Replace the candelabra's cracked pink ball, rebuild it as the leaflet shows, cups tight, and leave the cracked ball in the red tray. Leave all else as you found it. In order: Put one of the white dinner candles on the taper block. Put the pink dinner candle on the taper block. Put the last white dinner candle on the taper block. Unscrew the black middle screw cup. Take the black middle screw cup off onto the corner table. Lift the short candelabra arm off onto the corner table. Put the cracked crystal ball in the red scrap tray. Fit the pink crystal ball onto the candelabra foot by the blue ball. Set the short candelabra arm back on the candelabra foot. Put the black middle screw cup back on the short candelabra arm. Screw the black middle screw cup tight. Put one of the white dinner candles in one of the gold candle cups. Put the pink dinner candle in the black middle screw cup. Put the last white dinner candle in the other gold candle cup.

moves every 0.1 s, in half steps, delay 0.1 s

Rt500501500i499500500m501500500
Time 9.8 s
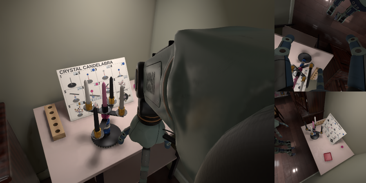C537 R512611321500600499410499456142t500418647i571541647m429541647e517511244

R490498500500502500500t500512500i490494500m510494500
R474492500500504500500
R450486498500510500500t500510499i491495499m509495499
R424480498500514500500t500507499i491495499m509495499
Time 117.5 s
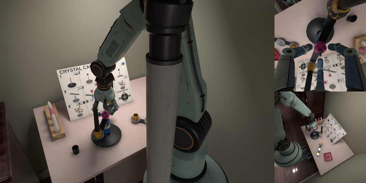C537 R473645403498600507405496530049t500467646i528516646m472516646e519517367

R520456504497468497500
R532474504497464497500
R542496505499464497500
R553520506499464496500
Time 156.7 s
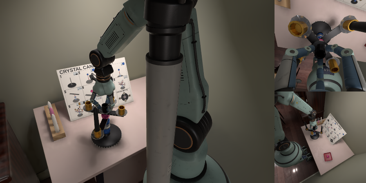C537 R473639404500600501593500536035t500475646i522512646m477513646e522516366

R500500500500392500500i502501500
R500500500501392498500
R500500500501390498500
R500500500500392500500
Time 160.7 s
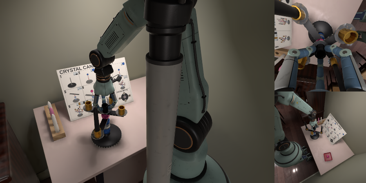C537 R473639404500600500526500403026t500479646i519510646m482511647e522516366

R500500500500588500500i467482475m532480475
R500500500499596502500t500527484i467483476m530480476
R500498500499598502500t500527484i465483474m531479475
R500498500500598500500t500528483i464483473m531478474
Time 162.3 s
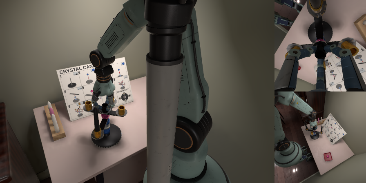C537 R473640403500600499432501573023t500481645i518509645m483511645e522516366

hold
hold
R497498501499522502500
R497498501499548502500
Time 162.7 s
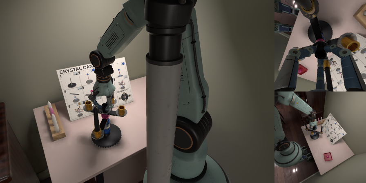C537 R473640403500600500442500581023t500481645i518509645m483510645e522516366

R499498502500570500500
R499498502500584500500
R499500502500592500500
R499498502501594503500
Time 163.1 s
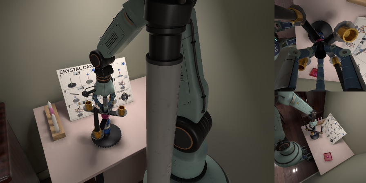C537 R473640403500600499486501599023t500481645i518509645m483511645e522516366

R499498502502596501500
R499498502500594500500i463485473m531476473
R499498502499586502500
R499498502501576503500
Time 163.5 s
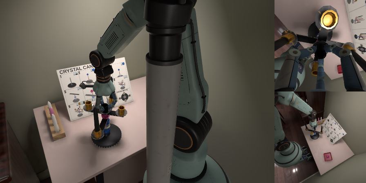C537 R473640403500600500554500584023t500481645i519508645m484511645e522516366

R499498502502568501500
R499498504500560500500t501528483i462487473m529473474
R499498504500550500500
R499498504500540500500t501528483i461489473m527472474
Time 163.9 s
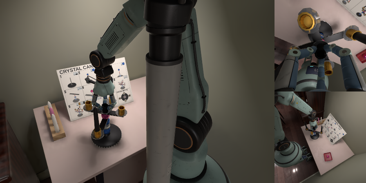C537 R473640403500600500588500548023t500481645i519507645m485513645e522516366

R501498503500524500500
R501498503500510500500t501527484i461492474m525470474
hold
Rt501527484i460493474m524469474
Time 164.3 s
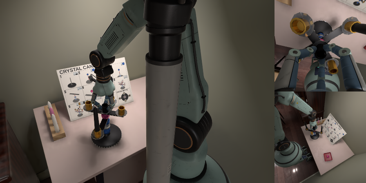C537 R473640403500600500595500531023t500481645i520506645m486514645e522516366

Rt501521489i468491481m522476481
Rt500508497i489497496m508492496
Rt500499500i501501500m499500500
Rt500497500i502502500m497501500
Rt500496500i503503500m495502500
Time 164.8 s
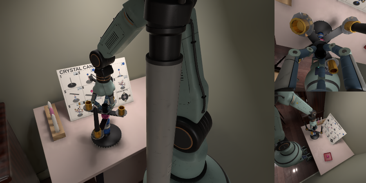C537 R473640403500600500595500531026t500480646i521505646m486515646e522516366

Rt500495499i503506500m493500500
Rt500495500i502506501m493499501
Ri501505501
Rm497499501
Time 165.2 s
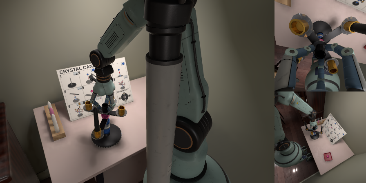C537 R473640404500600500595500530036t500474646i524511646m479515646e522516366

hold
Ri500501500
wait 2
R500486500t500502500i496498499m504497499
R498468499t500510497i487493495m514492494
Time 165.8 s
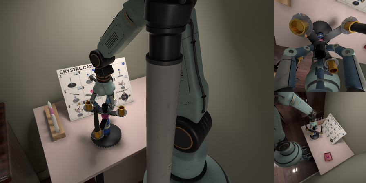C537 R473639404500600500595500530039t500472646i524514646m476514647e522516366

R494450500502502501500t500504499i495497498m506496498
R485440500t500510496i487493494m513492494
R456446499500504500500t500495502i506504503m493504503
R425462497498506499500
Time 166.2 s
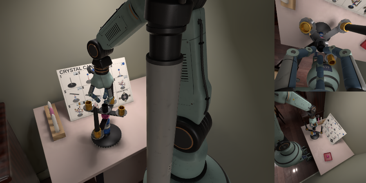C537 R470628404500600501596500529016t500481643i513507642m488507642e526514362

R404490497498506499500
R400514497500504500500t500498501
R400526497500504500500
R404532497499504502500i501500500
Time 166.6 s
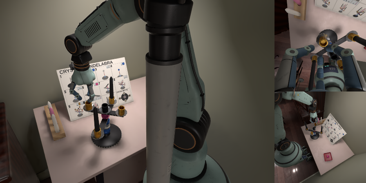C537 R450627403501600500597499525035t500474646i522513646m478513646e516518366

R404534497501504503500
R404534497501504503500
R403536496499504502500
R406540497499504502500
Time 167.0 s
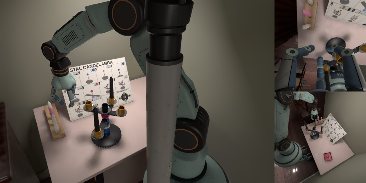C537 R429635402501600500597499522035t500474647i522513646m478513646e500528371

R416548498501504503500
R429552498501504503500
R454546498
R477536499499502502500
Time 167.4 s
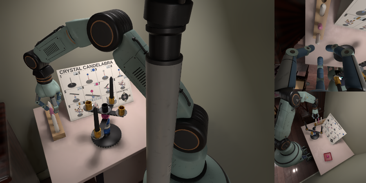C537 R412645401501600500598499519035t500474647i522513646m478513646e485541374

R492518499
R499506502
hold
hold
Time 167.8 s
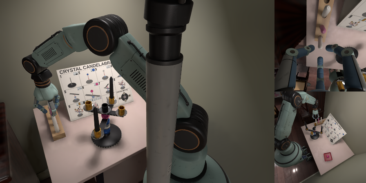C537 R410648401500600500598500519035t500474647i522513646m478513646e482544375

R500512500t500501500
R500528500t500508497i491495496m509495496
R500548500t500503500i498499500m502499500
R500560500t500509497i488493495m512493495
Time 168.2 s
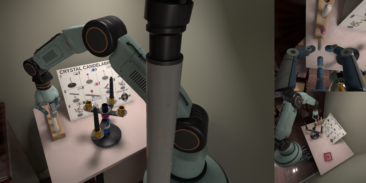C537 R410652401500600500598500519026t500478645i518510645m482511645e481546375

R499566502t500498501i502502501m497501501
R499560502i503502502m497502502
R500548500
R500532500t500498501
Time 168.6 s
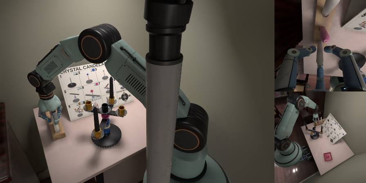C537 R410666402500600500598500519027t500478646i518511646m482511646e477552377

R500516500
R500504500
hold
hold
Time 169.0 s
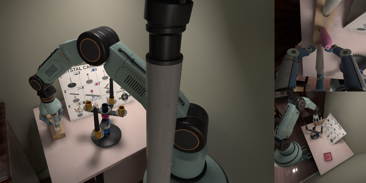C537 R410669402500600500598500519029t500477646i519511646m481511646e475554377

hold
hold
hold
Rt500504500i496498500m504498500
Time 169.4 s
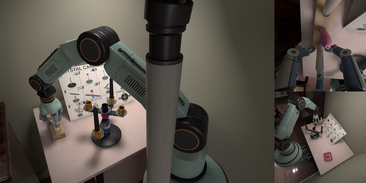C537 R410669402500600500598500519029t500477646i519511646m481511646e475554377

Rt500506499i496498499m504498499
Rt500511496i487492494m513492494
Rt500504500i496498500m504498500
Rt500502502i499499502m501499502
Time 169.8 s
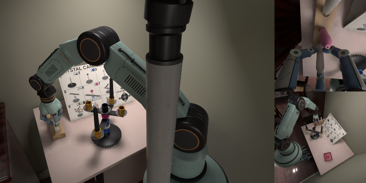C537 R410669402500600500598500519014t500484645i513507644m487508644e475554377

Rt500506497i492495496m508495496
Rt500517490i478487484m522487484
Rt500525483i470482473m531482473
Rt500524484i471483475m529483475
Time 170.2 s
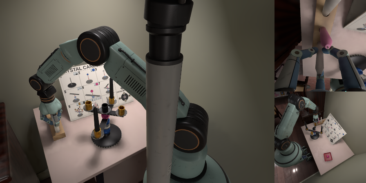C537 R410669402500600500598500519011t500486645i512507645m488507645e475554377

Ri472484476
Rt500523485i472484477m528483476
hold
hold
R500484500
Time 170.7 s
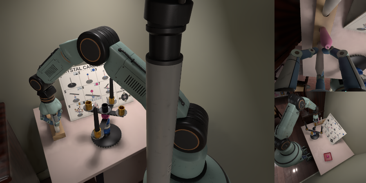C537 R410669402500600500598500519011t500486644i511507644m489507644e475554377

R500466500
R500452500
R502444501
R505430497
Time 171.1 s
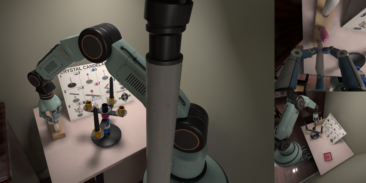C537 R410662402500600500598500519011t500486644i511507644m489507644e477551377

R513414494
R529408488
R547408484
R564418477
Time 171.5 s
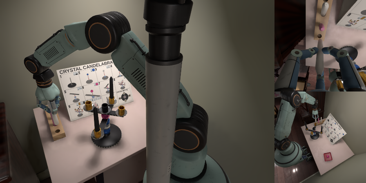C537 R413645400499600500598500519011t500486644i511507644m489507644e485540374

R577432470
R588446467
R595456467
R599462473
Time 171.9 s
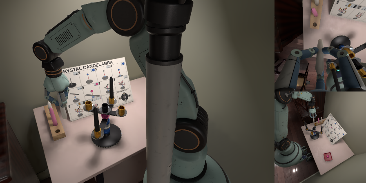C537 R429630394499600500598501519011t500486644i511507644m489507644e502525367

R601462480
R602462491
R603462500
R604462510
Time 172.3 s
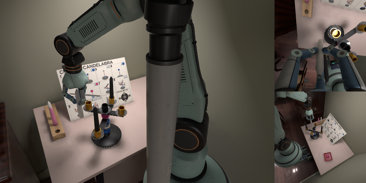C537 R451621390499600500598501519011t500486644i511507644m489507644e521515361

R603462520
R600464528
R598468534
R598478534
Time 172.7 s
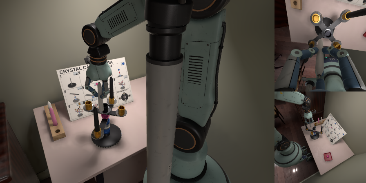C537 R473613394499600500598501519011t500486644i511507644m489507644e539510353

R589490531
R562508522
R533522515
R514518509
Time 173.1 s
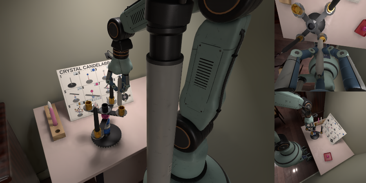C537 R491611400499600500598501519011t500486644i511507644m489507644e547510345

hold
hold
hold
R498506499
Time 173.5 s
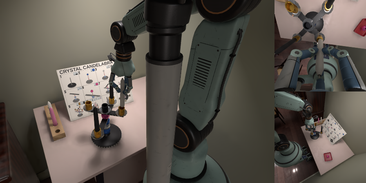C537 R493613401499600500598501519011t500486644i511507644m489507644e546510345

R497514497499500502500
R499518497
R500516500
R500518500
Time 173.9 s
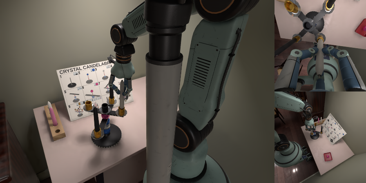C537 R493615400499600500598501519011t500486644i511507644m489507644e545510346

R500520500
R500522500
R500524500
R500524500
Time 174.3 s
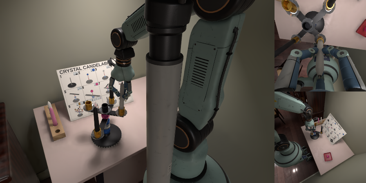C537 R493619400499600500598502519011t500486644i511507644m489507644e544510347

R500520500
R500514500
hold
hold
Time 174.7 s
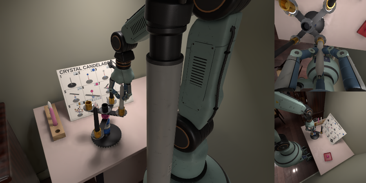C537 R492621400498600500598502519011t500486644i511507644m489507644e543510348

R500506500
R500502500
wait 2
Rt500512494i485491490m515490490
Rt500500501i499500500m501500500
Rt500498500i502501500m499501500
Rt500498500m498501500
Rt500499499
hold
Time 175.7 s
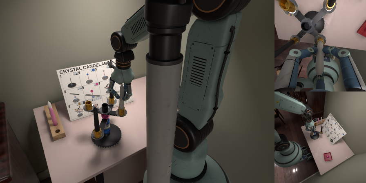C537 R492621400499600500598501519016t500483645i513508644m486508644e543510348

hold
hold
R500484500t500495501i505503501m495503501
R500468500t500493501i508505501m494503501
R501456498t500494502i508504502m494503502
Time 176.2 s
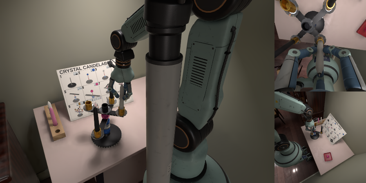C537 R492619400499600500598501519022t500480645i516509645m484510645e544510348

R501450498t500496501m495502501
R500446500
R500446500t500498500
R499444502
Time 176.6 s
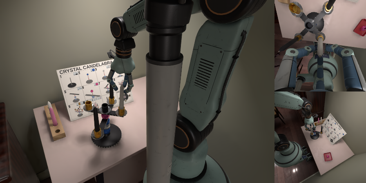C537 R492608400498600500598502519034t500475646i522513646m478512646e548510344

R491442501
R463452505
R432470510
R413506514
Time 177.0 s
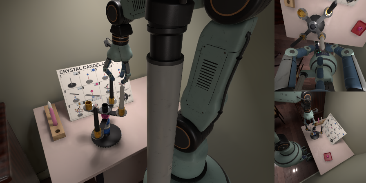C537 R487597401499600500598501519035t500474646i522513646m478513646e549510343

R407538514
R410554513
R412558512
R412560512
